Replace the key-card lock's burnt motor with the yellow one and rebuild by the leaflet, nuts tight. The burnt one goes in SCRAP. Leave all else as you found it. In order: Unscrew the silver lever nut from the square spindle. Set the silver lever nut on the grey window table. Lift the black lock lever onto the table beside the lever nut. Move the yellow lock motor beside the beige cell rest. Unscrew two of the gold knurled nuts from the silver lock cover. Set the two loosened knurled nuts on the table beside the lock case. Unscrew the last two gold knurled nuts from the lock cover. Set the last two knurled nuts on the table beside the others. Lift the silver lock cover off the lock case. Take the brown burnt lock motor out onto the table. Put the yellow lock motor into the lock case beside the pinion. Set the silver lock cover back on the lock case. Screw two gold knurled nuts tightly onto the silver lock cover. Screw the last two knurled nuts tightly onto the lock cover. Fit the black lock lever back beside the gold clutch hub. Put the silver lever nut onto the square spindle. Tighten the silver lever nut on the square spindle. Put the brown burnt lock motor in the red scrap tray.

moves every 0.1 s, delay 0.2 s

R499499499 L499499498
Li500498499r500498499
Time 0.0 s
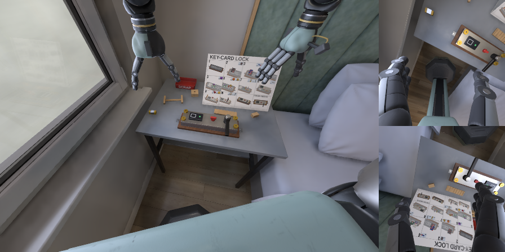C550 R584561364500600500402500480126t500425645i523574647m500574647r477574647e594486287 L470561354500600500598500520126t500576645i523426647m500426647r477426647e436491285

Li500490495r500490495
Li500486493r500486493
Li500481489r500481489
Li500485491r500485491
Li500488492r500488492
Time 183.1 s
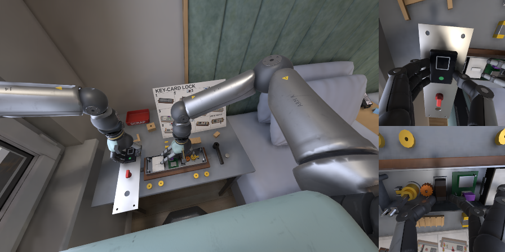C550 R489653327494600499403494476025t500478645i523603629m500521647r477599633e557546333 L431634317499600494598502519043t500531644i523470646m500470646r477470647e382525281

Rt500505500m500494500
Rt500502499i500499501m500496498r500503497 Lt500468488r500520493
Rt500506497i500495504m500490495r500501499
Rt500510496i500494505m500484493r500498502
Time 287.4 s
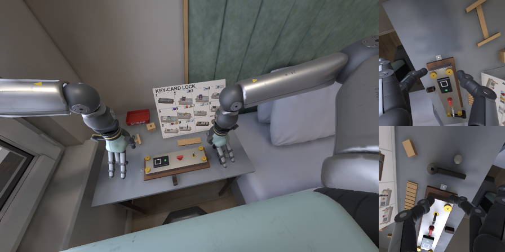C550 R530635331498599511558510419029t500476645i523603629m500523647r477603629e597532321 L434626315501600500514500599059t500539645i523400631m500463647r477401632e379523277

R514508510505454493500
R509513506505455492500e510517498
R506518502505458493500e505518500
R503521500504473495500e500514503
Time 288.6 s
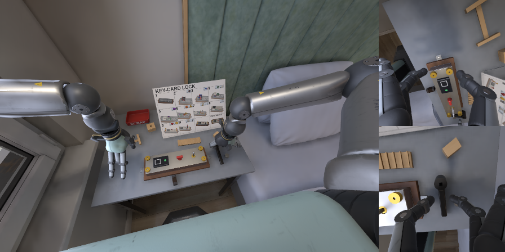C550 R538647337496598521598500518029t500476645i523603629m500523647r477603629e605540318 L434626315500600500513500599059t500539645i523400631m500462647r477401632e378523277

R500516499
R500512499
R500508499
R500504499
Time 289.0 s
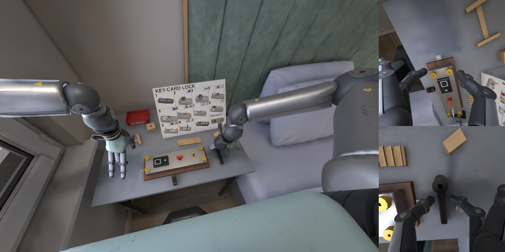C550 R538655337496598521598500518029t500476645i523603629m500523647r477603629e605547318 L434626315500600500513500599059t500539645i523400631m500462647r477401632e378523277

R500501499
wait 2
Rt500503500m500496500
Rt500507500m500493500
Rt500510500
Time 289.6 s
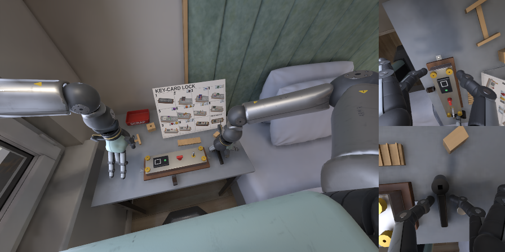C550 R538656337496598522598500518029t500476645i523603629m500523647r477603629e605549319 L434626315500600500513500599059t500539645i523400631m500462647r477401632e378523277

Rt500505500m500495500
Rt500505500m500495500
Rt500505498i500499501m500490496r500499501
Rt500518491i500494505m500472485r500495504
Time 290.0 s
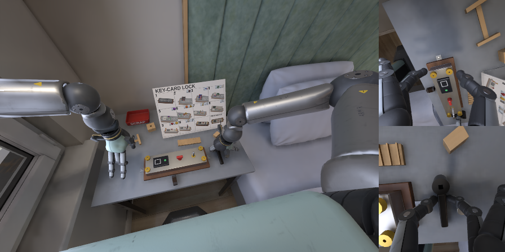C550 R538656337496598522598500518016t500483645i523603629m500517647r477603629e605549319 L434626315500600500513500599059t500539645i523400631m500462647r477401632e378523277

Rt500528484m500459472r500494505
R500495499t500529483i500494505m500458471r500494505
R500486499t500530482i500494505m500456469r500494505
R500473499i500494505r500494505
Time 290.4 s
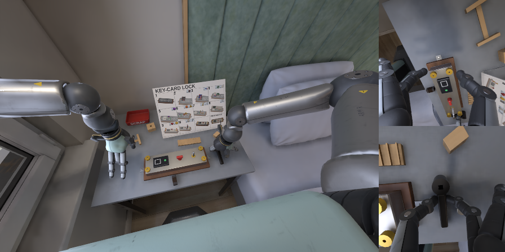C550 R538656337496598522598500518012t500485644i523599632m500514646r477599632e605549319 L434626315500600500513500599059t500539645i523400631m500462647r477401632e378523277

R499459500t500529483i500493505r500493505
R497451498497500499500i500494504r500493504
R494447496494500499500r500493504e495469497
R483456488493500498500i500496502r500493504e484470505
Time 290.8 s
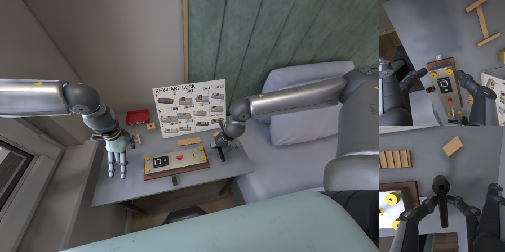C550 R538646337496598522598500519011t500486643i523592638m500514646r477592638e607543317 L434626315500600500513500599059t500539645i523400631m500462647r477401632e378523276

R468475475492501498500i500496502r500493504e467480517
R458491467492501498500i500496502r500494503e454485523
R454497465492500499500i500495502e446481521
R456498465493500499500e446483517
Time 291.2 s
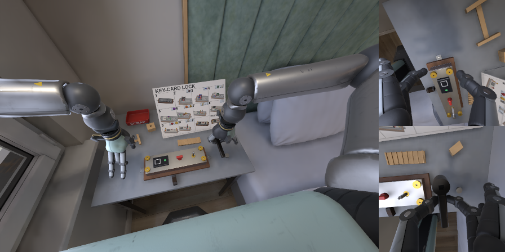C550 R531629331498599512598500518011t500486643i523586642m500514646r477583643e600532319 L434626315500600500513500599059t500539645i523400631m500462647r477401632e378523277

R462498468494500499500i500495502r500497501e454494514
R469499473496500500500e463499510
R478500481
R487500488
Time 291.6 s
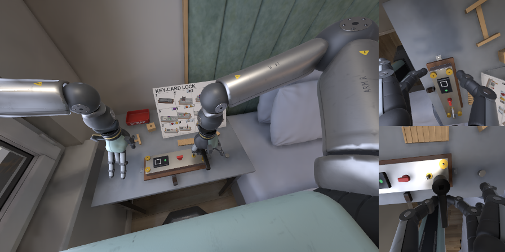C550 R513628317500600502598499518011t500486643i523580644m500514646r477579645e578526327 L434626315500600500513500599059t500539645i523400631m500462647r477401632e379523277

R494499494
hold
hold
hold
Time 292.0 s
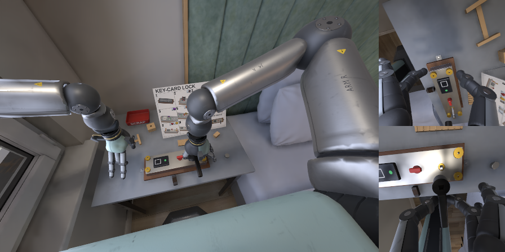C550 R507628311500600501598500518011t500486643i523579644m500514646r477577645e570526329 L434626315500600500513500599059t500539645i523400631m500462647r477401632e379523277

hold
R501500508500498498500
R501501515500497497500
R500503516501497497500
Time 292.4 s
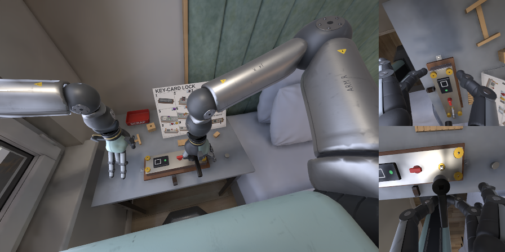C550 R506628311500600500598500518011t500486643i523579644m500514646r477577645e570526329 L434626315500600500513500599059t500539645i523400631m500462647r477401632e378523277

R500504512501497497500
R500505505501498498500
R500506500501498499500
R501506499
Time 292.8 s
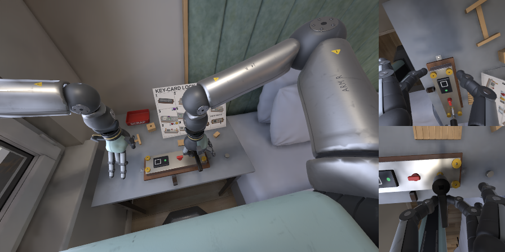C550 R506630318505600501597495522011t500486643i523579644m500514646r477577645e567526329 L434626315500600500513500599059t500539645i523400631m500462647r477401632e379523277

R501505499
R501504499
R501504499
R500503499
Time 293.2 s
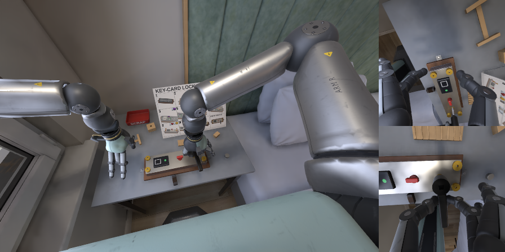C550 R507633318506600502597494524011t500486643i523579644m500514646r477577645e566528330 L434626315500600500513500599059t500539645i523400631m500462647r477401632e379523277

R500503499
R501504499
R501504499
hold
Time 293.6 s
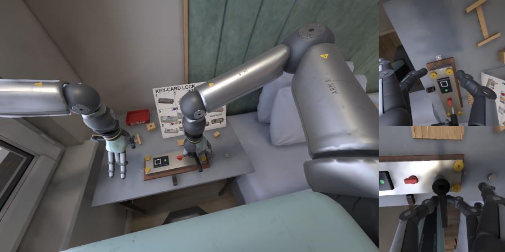C550 R506635318506600502597494524011t500486643i523579644m500514646r477577645e565529330 L434626315500600500513500599059t500539645i523400631m500462647r477401632e379523277

hold
hold
R500503499
R500507499
R500509499
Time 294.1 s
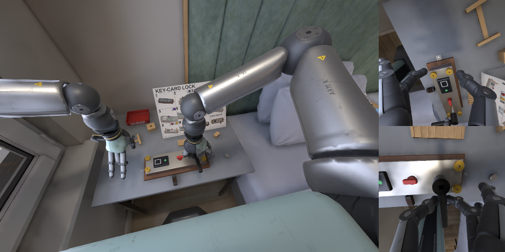C550 R507636318505600502597494524011t500486643i523579644m500514646r477577645e565530330 L434626315500600500513500599059t500539645i523400631m500462647r477401632e379523277

R500509500
R500508499
R499507499 L501499499
R499505499
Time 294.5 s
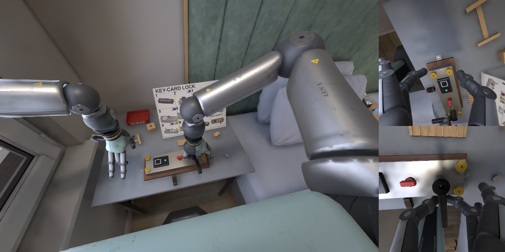C550 R506640318506600502597494524011t500486643i523579644m500514646r477577645e564533331 L434626315500600500513500599059t500539645i523400631m500462647r477401632e379523277

R500504499
hold
hold
hold
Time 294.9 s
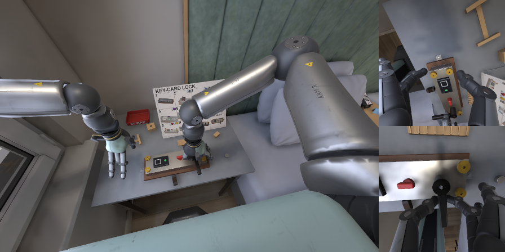C550 R506642318506600502597494524011t500486643i523579644m500514646r477577645e563535332 L434626315500600500513500599059t500539645i523400631m500462647r477401632e379523277

Rt500515493m500474487
Rt500499500m500499500
Rm500500501
Rm500500499
Rt500500499m500500499
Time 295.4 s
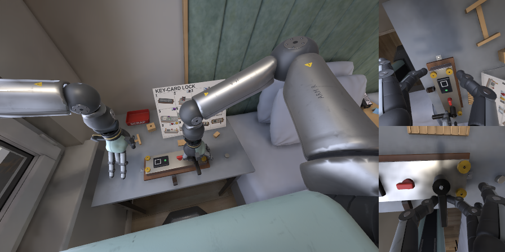C550 R506643318506600502597494524014t500484644i523579644m500516646r477577645e563535332 L434626315500600500513500599059t500539645i523400631m500462647r477401632e379523277

Rt500499500m500500499
Rt500495500i500502499m500504500r500502499
Rt500491501i500512494m500507500r500512494
Ri500514492r500517491
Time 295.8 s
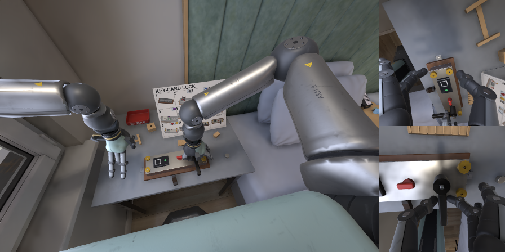C550 R506643318505600502597494524017t500483644i523579644m500518646r477577645e563535332 L434626315500600500513500599059t500539645i523400631m500462647r477401632e379523277

Rt500495501i500513492r500516490
Ri500513491m500501500r500512491
Ri500510493r500509493
R501495499i500506495r500506495
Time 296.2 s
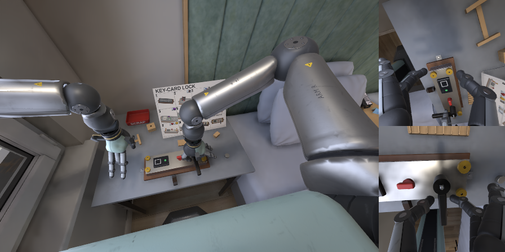C550 R506643318505600502597494524031t500475645i523593636m500524646r477594636e563535332 L434626315500600500513500599059t500539645i523400631m500462647r477401632e379523277

R501487499i500503497r500503497
R500479499
R500475499e504482495
R501480499r500502498e502484495
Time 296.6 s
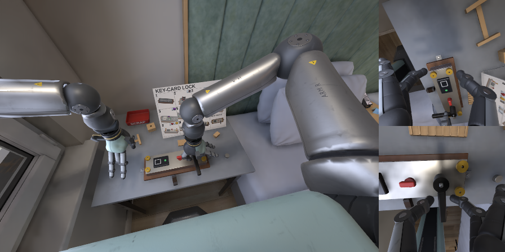C550 R506639318505600502597494524031t500475645i523602630m500524646r477599632e564533331 L434626315500600500513500599059t500539645i523400631m500462647r477401632e379523277

R500490500
Rr500502498
hold
hold
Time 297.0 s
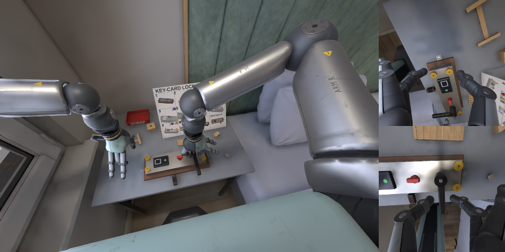C550 R506632318505600502597494524031t500475645i523602629m500524646r477597634e565527330 L434626315500600500513500599059t500539645i523400631m500462647r477401632e379523277

R510497501
R520495504
R533496509500501500500
R544499512499502501500
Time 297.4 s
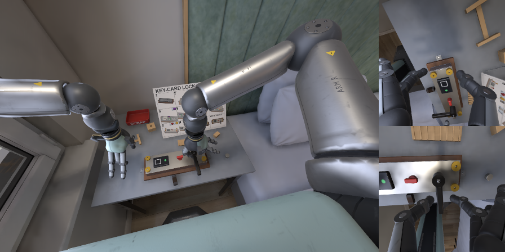C550 R509632319506600502597494524031t500475645i523602629m500524646r477596635e567527329 L434626315500600500513500599059t500539645i523400631m500462647r477401632e379523277

R551500513
R552499514500501502500
R553499514500502502500e556504473
R551502513499502501500
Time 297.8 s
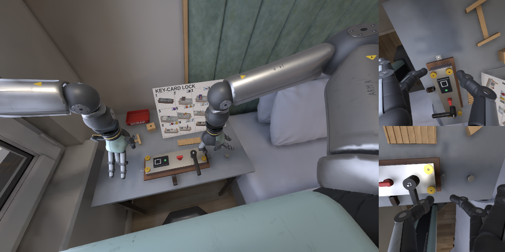C550 R527631324504600501597496522031t500475645i523603629m500524646r477596635e586528325 L434626315500600500513500599059t500539645i523400631m500462647r477401632e378523276

R545513512499502501500
R539525510
R523534505500501500500
R508536501
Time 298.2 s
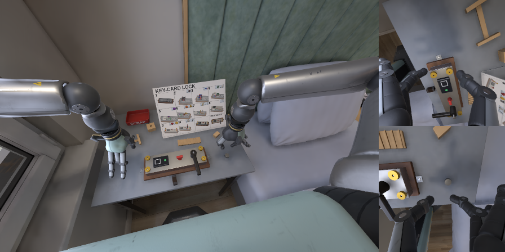C550 R547635330500600500598500519031t500475645i523603629m500524646r477596635e609532313 L434626315500600501513499599059t500539645i523400631m500462647r477401632e378523277

R501530499e499522506
R499521498
R499510499
R500502499
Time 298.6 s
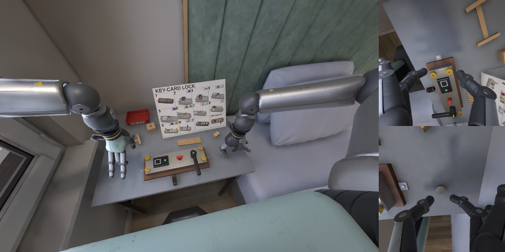C550 R552649331500600499598500519031t500475645i523603629m500524646r477596635e612542312 L434626315500600500513500599059t500539645i523400631m500462647r477401632e378523277

R500499499
hold
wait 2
R499507499500499500500
R499515499500498501500e497513503
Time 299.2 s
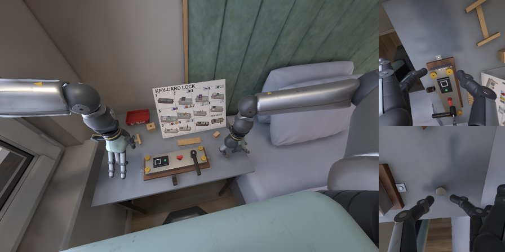C550 R551651331500600500598500519031t500475645i523603629m500524646r477596635e612544313 L434626315500600500513500599059t500539645i523400631m500462647r477401632e378523277

R500516499500498501500e500517501
R500514499500498500500e501514501
R500510499
R499507499
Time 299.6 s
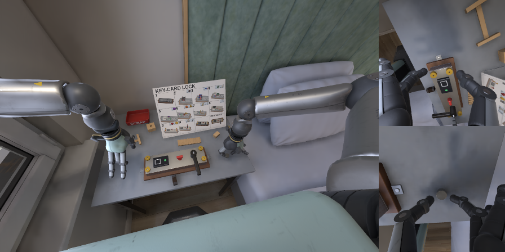C550 R551656331500600500598500521031t500475645i523603629m500524646r477596635e612548313 L434626315500600500513500599059t500539645i523400631m500462647r477401632e378523277

hold
hold
Rt500499500
hold
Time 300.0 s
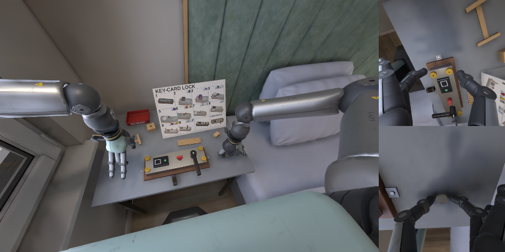C550 R551660331500600500598500522031t500475645i523603629m500524646r477596635e611551314 L434626315500600500513500599059t500539645i523400631m500462647r477401632e378523277

Rt500501500m500499500r500507494
Rt500505500m500496500
Rm500496500
Rt500505500m500496500
Rt500504500m500496500
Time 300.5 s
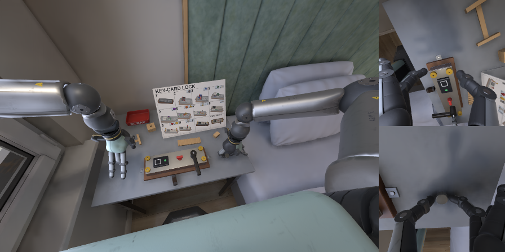C550 R551660331500600500598500522027t500477645i523603629m500522646r477600632e611551314 L434626315500600500513500599059t500539645i523400631m500462647r477401632e378523277

Rt500503499i500499501m500496499
Rt500506498i500496504m500490497r500499501
Rt500510496i500494505m500485494r500496504
Ri500494505r500493506
R500497499t500511497i500494505m500485495r500493506
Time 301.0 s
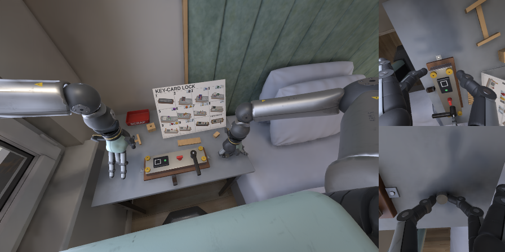C550 R551660331500600500598500522021t500480645i523601631m500518646r477600632e611551314 L434626315500600500513500599059t500539645i523400631m500462647r477401632e378523277

R500496499t500510497i500494505r500494505
Ri500493505r500495504
R500498500
hold
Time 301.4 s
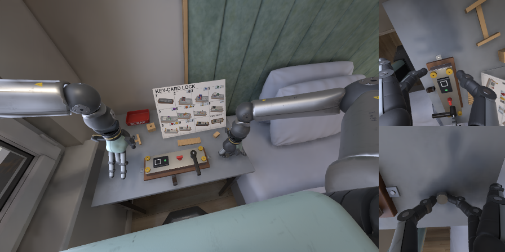C550 R551659331500600500598500522020t500481644i523593637m500518646r477592638e611550314 L434626315500600500513500599059t500539645i523400631m500462647r477401632e378523277

Ri500496502m500484494r500499500
R500497499
R500489499i500495503
R499478499i500495503r500503498
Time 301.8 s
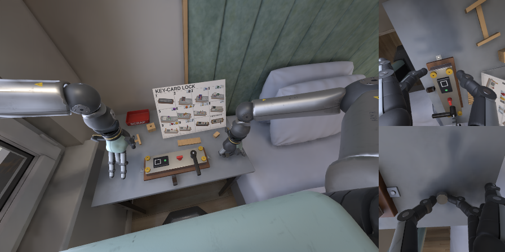C550 R551659331500600500598500522020t500481644i523587641m500518646r477587641e611550314 L434626315500600500513500599059t500539645i523400631m500462647r477401632e378523277

R499465499
R499456499
R496451499500494500500
R489451499500486500500e495469499
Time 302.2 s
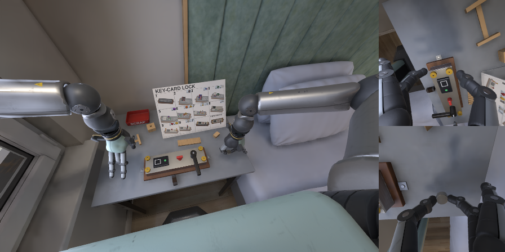C550 R551648331500600500598500522020t500481644i523582644m500518646r477585643e613546312 L434626315500600500513500599059t500539645i523400631m500462647r477401632e378523277

R474461497499477500500e480465510
R460474495499469500500e465471520
R451488494499466500500
R448496493500466500500
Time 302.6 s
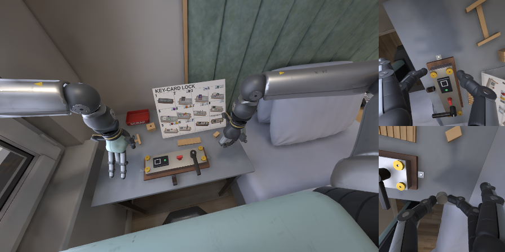C550 R543629330500600500589500546020t500481644i523582644m500518646r477585642e611534312 L434626315500600500513500599059t500539645i523400631m500462647r477401632e378523277

R447499492500465500500
R448499492500466501500
R453499492500470501500
R460500493500474500500e458493511
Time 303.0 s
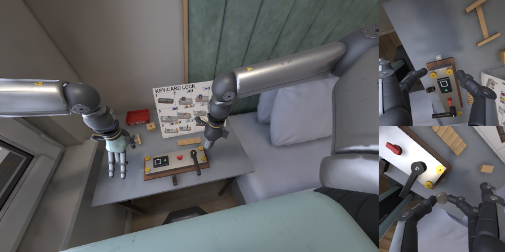C550 R521627328500600500553500585020t500481644i523582644m500518646r477586642e591528323 L434626315500600500513500599059t500539645i523400631m500462647r477401632e378523277

R470500495500480500500
R480499497500486501500
R491499498500493501500
hold
